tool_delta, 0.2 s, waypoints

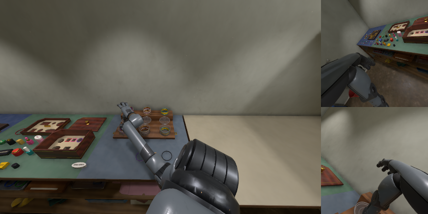R -293 499 660, -49 71 50, -35 -69 64, 96, tips 17 -32 110, 31 125 111, 6 126 112, -20 125 109. L -558 260 -83, 0 100 0, 87 0 -50, 96, tips 17 13 122, 29 -106 123, 6 -107 125, -18 -107 121. Base. Head -60 33. Camera 643, 0 55 84, 100 0 0

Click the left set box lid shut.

R507474544490501499500t500501499i500500500r500501500 L500500500 B500500500
